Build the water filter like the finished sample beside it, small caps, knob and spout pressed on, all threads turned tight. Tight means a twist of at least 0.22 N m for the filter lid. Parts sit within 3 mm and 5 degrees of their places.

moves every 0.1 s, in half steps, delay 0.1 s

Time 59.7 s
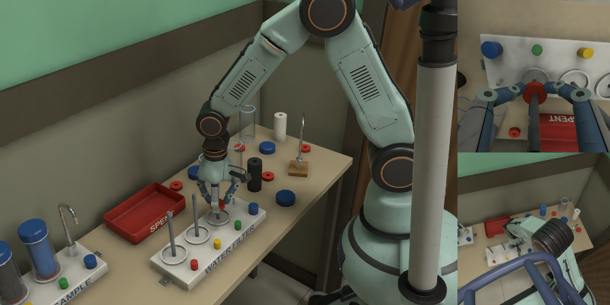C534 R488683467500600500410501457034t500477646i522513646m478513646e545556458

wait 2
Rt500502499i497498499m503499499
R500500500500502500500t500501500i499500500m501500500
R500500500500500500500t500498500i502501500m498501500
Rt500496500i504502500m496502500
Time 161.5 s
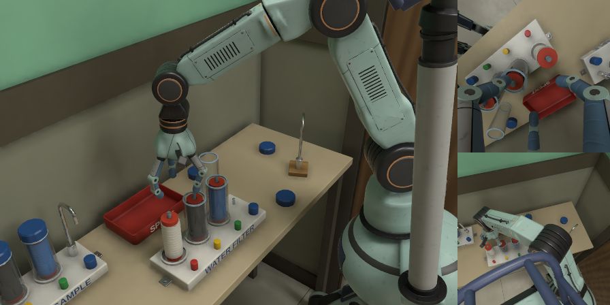C534 R466652451496600497403497524079t500452647i541524647m459524646e548554453

R527502605503496497500
R527508605
R527514605502496499500
R529520607503496497500
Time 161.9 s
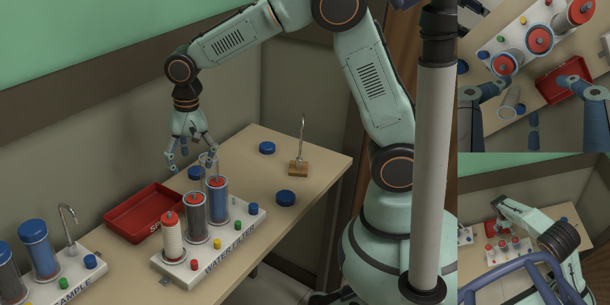C534 R472652473498600497402498521080t500452647i541524647m458524646e550553458

R527526605503496497500
R524534600505498497500
R522540589504498499500
R516542563502498499500
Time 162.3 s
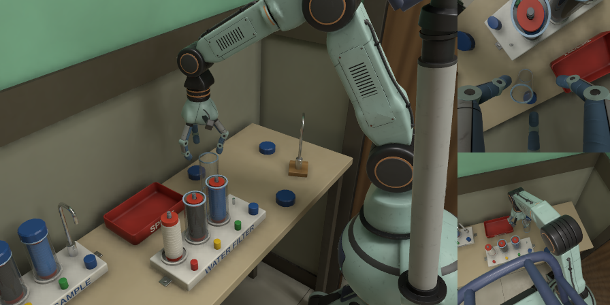C534 R478657496499600499402500518080t500452647i541524647m458524646e548555465

R510538537502498499500
R505524515
hold
hold
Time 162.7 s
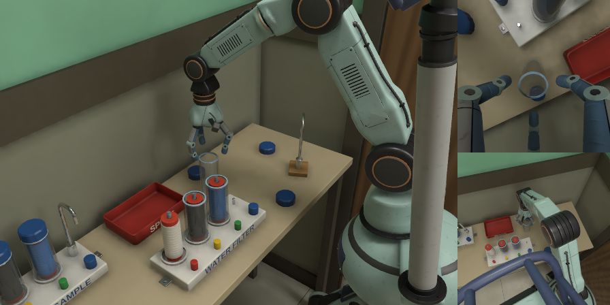C534 R480665506500600500401500516080t500452647i541524647m458524646e545558470

hold
R500524500t500505500i496497500m504497500
R500548500
R500552500t500505500i496497500m504497500
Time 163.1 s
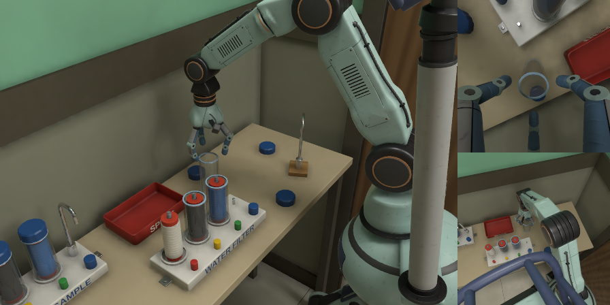C534 R481667506500600500401500517079t500453647i541524647m459524646e545558470

R500542498t500505500i496498500m504498500
R502524499t500505500i496498500m504498500
Rt500505500i496498500m504498500
Rt500505500i496498500m504498500
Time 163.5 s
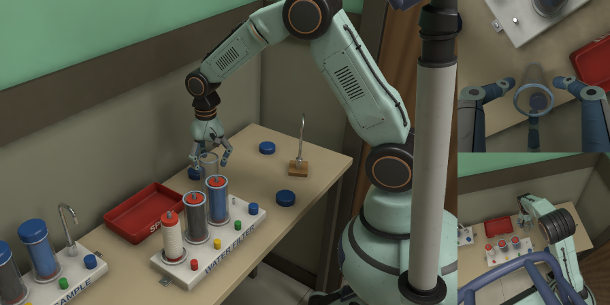C534 R481676506500600500401500517065t500460647i536520647m464520647e541561472

Rt500505500i496498500m504498500
Rt500505500i496498500m504498500
Rt500505500i496497500m504498500
R500496500t500501500i499499500m504498500
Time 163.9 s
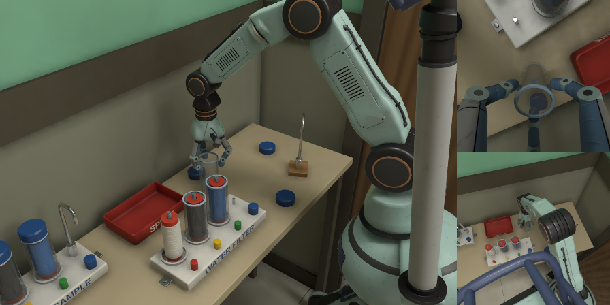C534 R481676506500600500401500517056t500465647i532519647m468518647e541561472

R500476500t500501500i498499500m501499500
R498452500t500507497i491495497m508495497
R497426493t500514495i483490494m515491494
R496410483t500517494i479488492m520489492
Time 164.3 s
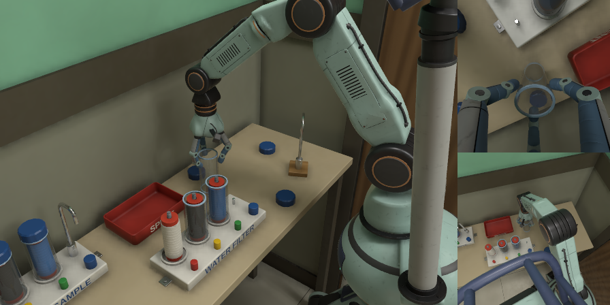C534 R481671506500600500401500517054t500466647i531518647m469518647e543559471

R490406471
R487408458
R484416445
R482424434i481487492
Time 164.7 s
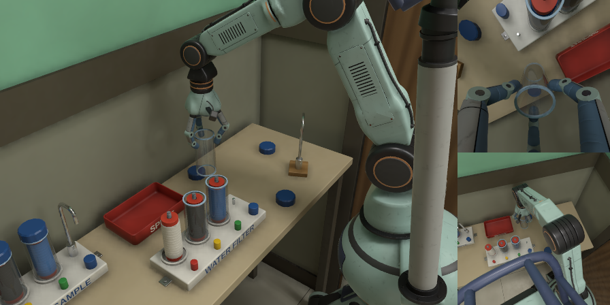C534 R479651500500600500401500517051t500468646i530518646m470517646e551554465

R482436428
R478440419
R477448413
R477458413
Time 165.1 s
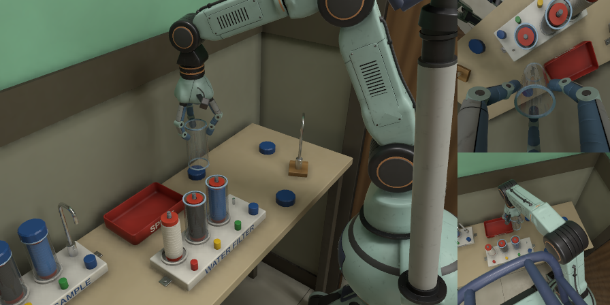C534 R475636484500600500401500517051t500468646i530518646m471517646e555551459

R476466410
R475470404
R475476404
R475482404
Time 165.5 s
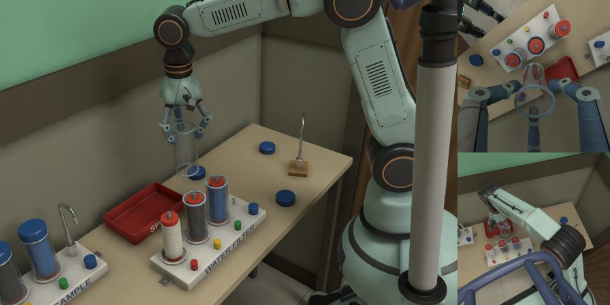C534 R470628464500600501401500517051t500468646i530518646m471517646e555551455

R473490402
R475496404
R477504415
R483512432
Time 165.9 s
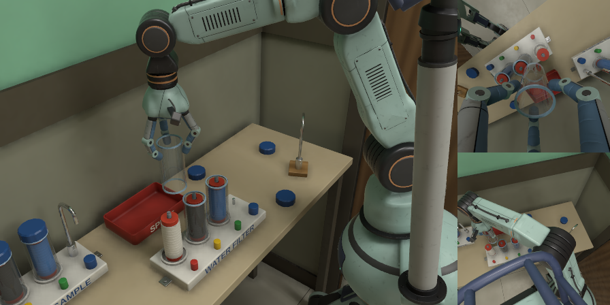C534 R465625443501600501401500517051t500468646i530518646m471517646e550553450

R490526463
R496532489
R500522498
R502508500
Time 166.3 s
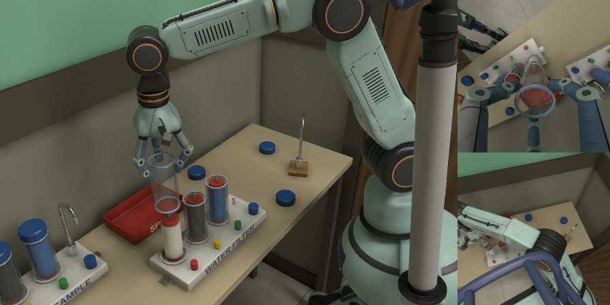C534 R462630434500600500401500517051t500468646i530518646m471517646e546555447

hold
hold
R500508502500502502500
R501522502
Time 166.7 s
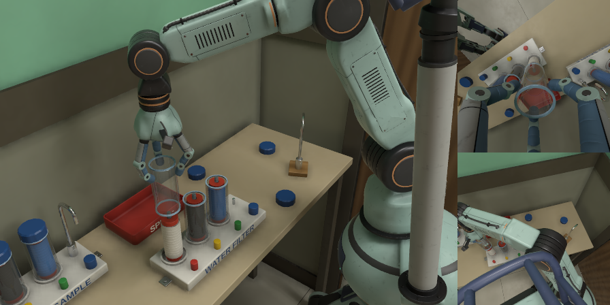C534 R462631434500600500401500517051t500468646i530518646m471517646e546555447

R504538501
R502552500
R500572500
R500586500
